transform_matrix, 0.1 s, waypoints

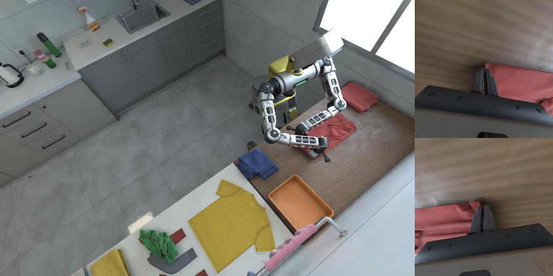R 481 -92 27, -1 9 -100, 14 -99 -9, 4. L 346 -116 26, 1 10 -99, -14 99 10, 4. Base. Camera 761 -827 1345, -51 11 -86, 43 89 -14
right matrix: 0.991 0.136 -0.012 0.481 0.137 -0.986 0.092 -0.092 0.001 -0.093 -0.996 0.027; gripper: 0.004
left matrix: -0.991 -0.136 0.014 0.346 -0.134 0.986 0.103 -0.116 -0.028 0.100 -0.995 0.026; gripper: 0.004
base: 0.000 0.000 0.000

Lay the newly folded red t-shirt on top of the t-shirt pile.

right matrix: 0.991 0.134 -0.020 0.480 0.136 -0.986 0.097 -0.081 -0.006 -0.099 -0.995 0.042; gripper: 0.000
left matrix: -0.992 -0.128 0.006 0.342 -0.126 0.985 0.121 -0.111 -0.021 0.120 -0.993 0.045; gripper: 0.000
